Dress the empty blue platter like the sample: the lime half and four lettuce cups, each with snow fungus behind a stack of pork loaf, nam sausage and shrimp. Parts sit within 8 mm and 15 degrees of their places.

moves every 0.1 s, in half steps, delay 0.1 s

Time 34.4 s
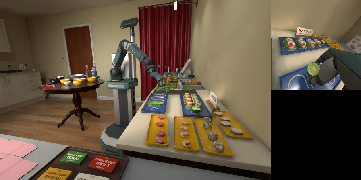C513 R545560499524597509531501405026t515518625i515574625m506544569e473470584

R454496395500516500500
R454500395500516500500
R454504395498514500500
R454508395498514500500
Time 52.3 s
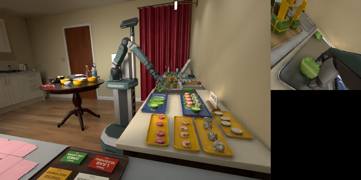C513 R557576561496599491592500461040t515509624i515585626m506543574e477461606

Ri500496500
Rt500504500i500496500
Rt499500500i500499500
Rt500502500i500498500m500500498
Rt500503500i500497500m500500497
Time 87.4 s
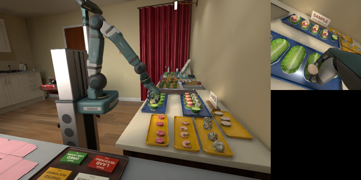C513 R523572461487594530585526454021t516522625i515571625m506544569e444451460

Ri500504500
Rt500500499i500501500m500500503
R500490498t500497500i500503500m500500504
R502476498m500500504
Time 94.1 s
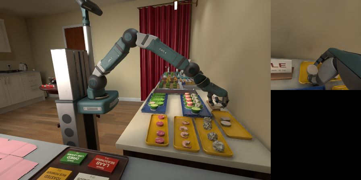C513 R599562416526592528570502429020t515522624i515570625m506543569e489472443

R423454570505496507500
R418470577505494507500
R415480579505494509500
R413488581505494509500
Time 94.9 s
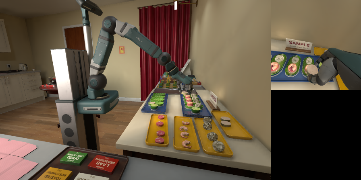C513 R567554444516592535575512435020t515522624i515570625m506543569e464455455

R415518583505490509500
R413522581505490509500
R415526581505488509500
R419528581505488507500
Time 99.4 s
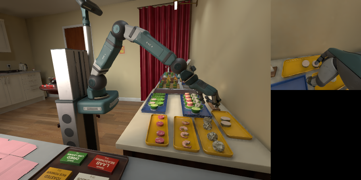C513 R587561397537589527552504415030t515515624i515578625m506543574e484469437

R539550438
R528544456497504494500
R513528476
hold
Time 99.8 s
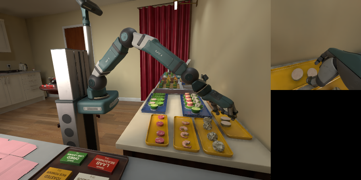C513 R595569386540588524550501413030t515515624i515578625m506543574e490477432

hold
hold
R500510500
R500518500
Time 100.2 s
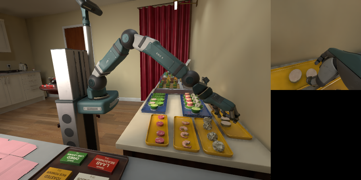C513 R595570385542588524549500413030t515515624i515578625m506543574e491478431

R501522496
R505518491
R508516487500502500500
R508514485
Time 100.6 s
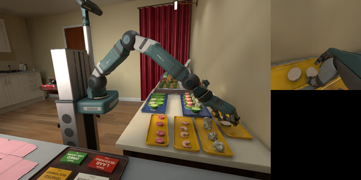C513 R595574384541588523549500413030t515515624i515578625m506543574e492480430

R504510489
R503504493
R502502498
hold
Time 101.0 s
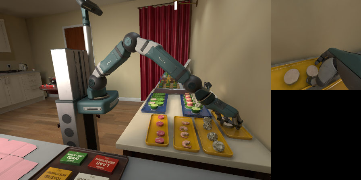C513 R597576382542588523549500413030t515515624i515578625m506543574e494482429

hold
Rt500505500i500495500
hold
Ri500495500
Rt499504500i500495500
Rt499504500i500495500
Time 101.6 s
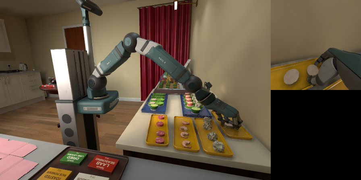C513 R597576382542588523549500413025t516519624i515574625m506543574e494482429

Ri500495500
Rt500502500i501498500
Rt500503499i501496499m500500498
Rt500505499i501495499m500500497
Ri500495499m500500497
Rm500500497
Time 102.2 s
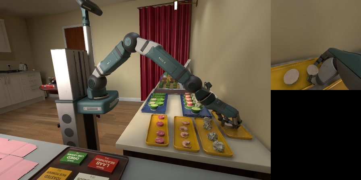C513 R597576382542588523549500413022t516520624i516571625m506543572e494482429

hold
hold
R500486500
R500472500
R500474500
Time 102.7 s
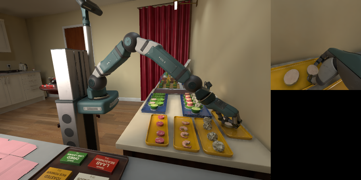C513 R597575382542588523549500413021t516521624i515570625m506543569e494482429

hold
hold
R494484513
R486466528502498502500
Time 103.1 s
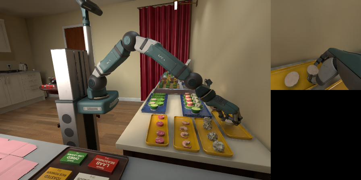C513 R597572382542588523549500413021t516521624i515570625m506543569e493481429

R477452552502496502500
R470452571504494501500
R464452586505492503500
R463452592505492503500
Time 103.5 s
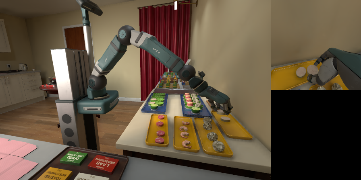C513 R591563394540588526551502414020t516521624i515570625m506543569e487473435

R461460595505490503500
R460468599505490503500
R458478603505488505500
R459486605507488505500
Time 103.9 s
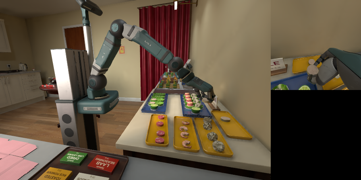C513 R582555415536588532558506418020t516521624i515570625m506543569e474461446

R459490605507488505500
R459492607505486505500
R459494607505486505500
R459498607505486505500
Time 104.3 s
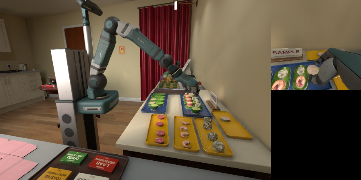C513 R572553436530588538564510424020t516521624i515570625m506543569e465456453

R459500607505484503500
R459504607505484503500
R459508607505484505500
R459512607505482505500
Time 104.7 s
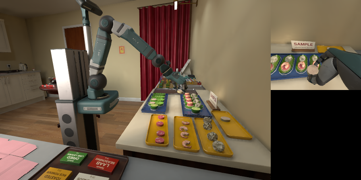C513 R564554454525587543571514431020t516521624i515570625m506543569e459454457

R459512607505482505500
R459514607505480505500
R461516607505480505500
R459518607505480505500
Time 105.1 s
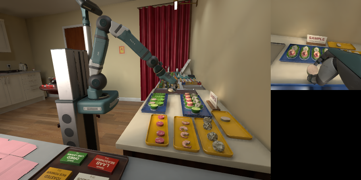C513 R555557475515587548579518441020t516521624i515570625m506543569e454452461

R459518609505480505500
R459518607503478506500
R461520605503478506500
R462522599503480506500
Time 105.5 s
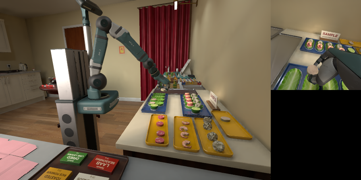C513 R547560495505586551586522454020t516521624i515570625m506543569e453452464

R466526588503484504500
R472530573503486504500
R481536553502490502500
R487538534502494502500
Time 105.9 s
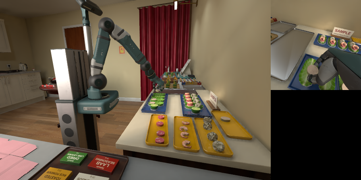C513 R540566511497585552590525464020t516521624i515570625m506543569e455453468

R493532519t501504500m500501499
R497524508
hold
R500506500
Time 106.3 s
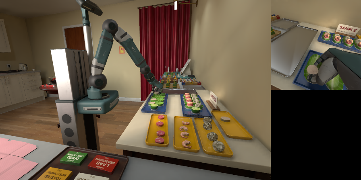C513 R539572514495585553590526466020t516522624i515570625m506544568e461455471

hold
hold
R500498500t500502500i500497500
R500496500t500501500i500499500
Rt500499500i500501500
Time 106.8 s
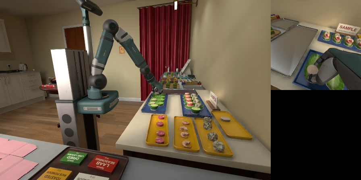C513 R539572514496585553590526466020t516522624i515570625m506544568e461455472

Rt500497500i500503500
Rt500495500i500505500
Rt500495500i500506500m500500503
Rt499500500i500501500m500499504
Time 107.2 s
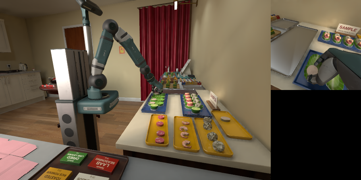C513 R539572514496585553590526466024t516519625i515573626m506544568e461455471

R500490498t499498500i500503500m500499505
R502476498
R508462483498502498500i500503500
R521452461498506498500
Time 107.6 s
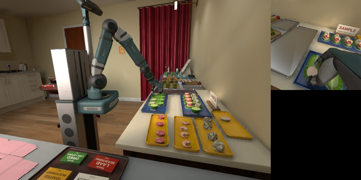C513 R539570514496585553590526465028t515517625i515577626m506543573e459454471

R533452437495510497500
R542462417493512497500
R549472404493514497500
R552476399493516497500
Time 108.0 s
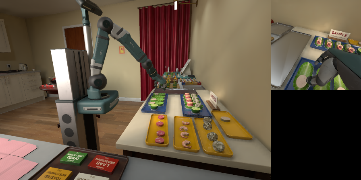C513 R545561503500586551588523460030t515516625i515578625m506543574e454452466

R552478397493516497500
R554480397492514497500
R553482395492514497500
R553484395492512497500
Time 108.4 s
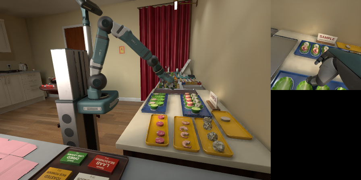C513 R556556484507588546584520449030t515516625i515578625m506543574e456453463

R551486395491512495500
R551488395491512495500
R551494395492512497500
R553498395492510497500
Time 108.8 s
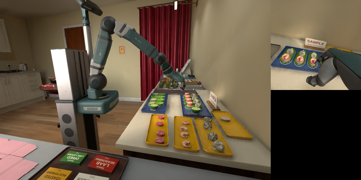C513 R567553463513590541580515442030t515516625i515578625m506543574e461454460

R553502395492510497500
R553504395492510497500
R551508395492508497500
R551510395492508497500
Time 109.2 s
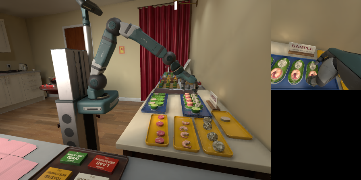C513 R578553443517592535576511436030t515516625i515578625m506543574e471458454

R551512395492508497500
R552514397492506497500
R550520400492506497500
R550528402492506497500
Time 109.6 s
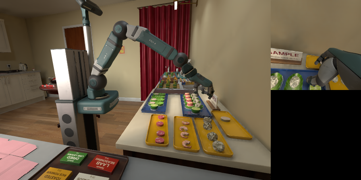C513 R589556422519594529573506432030t515516625i515578625m506543574e481465447

R547540408492504497500
R542548417493504497500
R533550433494502499500
R523548452496502499500
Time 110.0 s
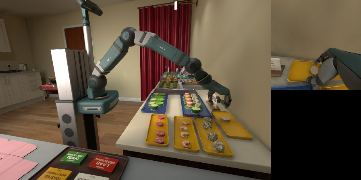C513 R600564402521595523570502429030t515516625i515578625m506543574e493478437

R514536472
hold
hold
hold
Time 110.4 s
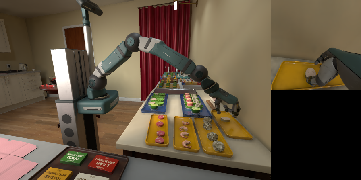C513 R603570397521595522570501429030t515516625i515578625m506543574e496482435

R500502498
R500514500
R498526500
R498530502
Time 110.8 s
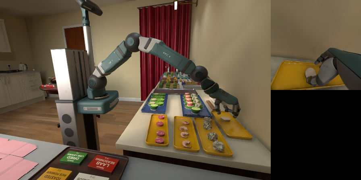C513 R603572397522595522570500429030t515516625i515578625m506543574e497483434

R500524500
R500514500
R500506500
hold
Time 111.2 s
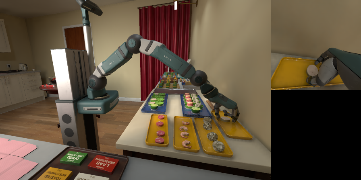C513 R603576397522595522570500429030t515516625i515578625m506543574e498484434

hold
Rt500506500i500495500
hold
Rt500506500i500495500
Rt500505500i500494500
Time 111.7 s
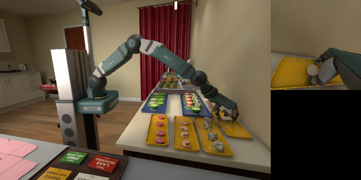C513 R603576397522595522570500429025t515519625i515575626m506543574e498484434

Rt500501500i500497500
Rt500504499i501496499
Rm500500498
Rt500506499i500495499m500500497
Rm500500497
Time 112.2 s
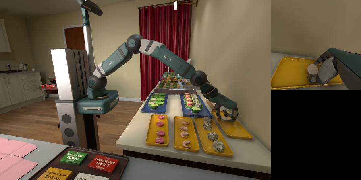C513 R603576397522595522570500429021t515521624i516572625m507543573e498484434

Rm500500497
hold
R500492500
R500478500
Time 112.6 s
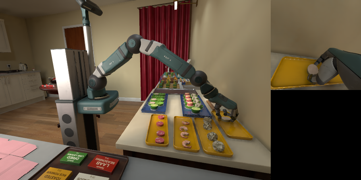C513 R603576397522595522570500429020t515522624i515572625m507543570e498484434

R500472500
hold
hold
hold
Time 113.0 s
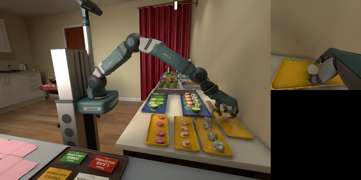C513 R603572397522595522570500429020t515523624i515571625m507543569e497482434

R493482509
R485462522500498502500
R470444543502496502500
R460440558503496504500
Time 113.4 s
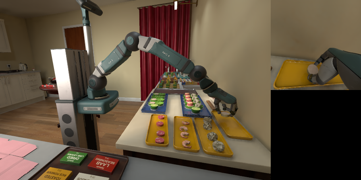C513 R601569399521595522570501429019t515523624i515571625m507543569e495480436

R452444572505494503500
R445452583505494505500
R442466589505492505500
R439476592505492507500
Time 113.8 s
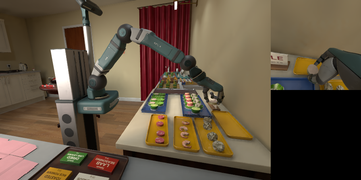C513 R592558412519595525573504432019t515523624i515571625m507543569e484468443

R439486594505490507500
R439490596505490507500
R439492596505490507500
R439494596505488507500
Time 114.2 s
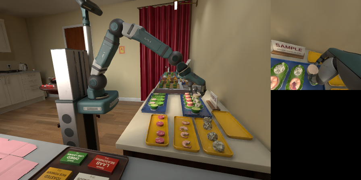C513 R579554431513595529577509437019t515523624i515571625m507543569e473459451

R439500598505488507500
R439506598505486507500
R439510598505486505500
R439514598505486505500
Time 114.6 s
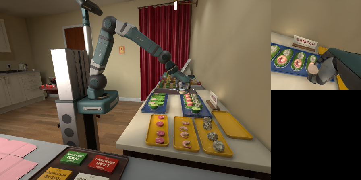C513 R564554452506594533582514445019t515523624i515571625m507543569e460454458

R439518598505484507500
R439520598503484508500
R439522598503482508500
R441522597503482508500
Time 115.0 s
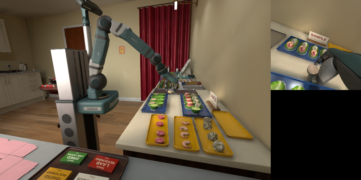C513 R553557468499594535586518453019t515523624i515571625m507543569e454452461

R443524593503482508500
R446526589503484506500
R451528580503484506500
R459532569503486506500
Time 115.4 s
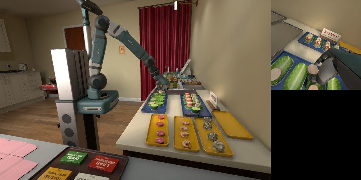C513 R541562486491593536590523464019t515523624i515571625m507543569e450452463

R473536550503490504500
R483538533502494502500
R490532518
R495524509
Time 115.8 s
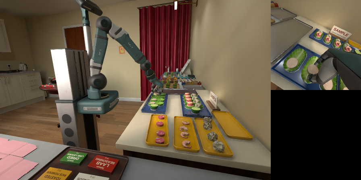C513 R534569496486592537592525471019t515523624i515571625m507543569e453452465

R498514502
hold
hold
hold
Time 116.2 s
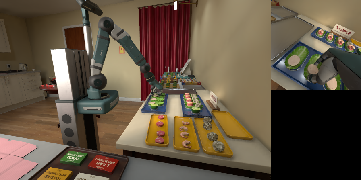C513 R533572497486592537592526471019t515523624i515571625m507543569e455453466

R500498500t500502500i501498500
Rt500501500i500499500
R500498500t500498500i500502500
Rt500496500i500504500
Rt500495500i500505500
Rt500496500
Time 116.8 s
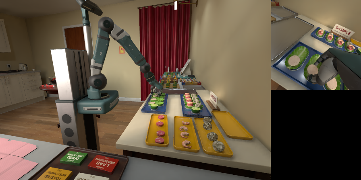C513 R533572497486592537592526471023t515521624i515574625m507543569e455453466

Rt500499500i500499500m500500502
R500490498t500498500i500501500m500500504
R499476496
R505460481498500500500i500502500m500500503
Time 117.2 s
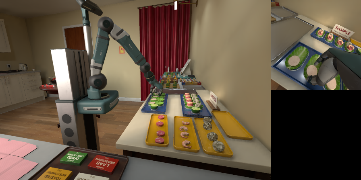C513 R534570497486592537592526471027t515517624i515576625m507543572e453452466

R510452456494502501500
R516458427492504499500
R520470404490506497500
R525482391488506498500
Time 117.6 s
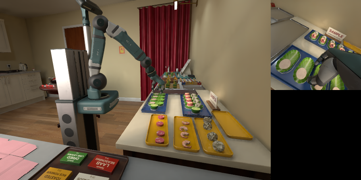C513 R536562486487593533592524469028t515517624i515577625m507543574e448451463

R526486387488504498500
R526488385486504498500
R525490383488504498500
R525492381488506500500
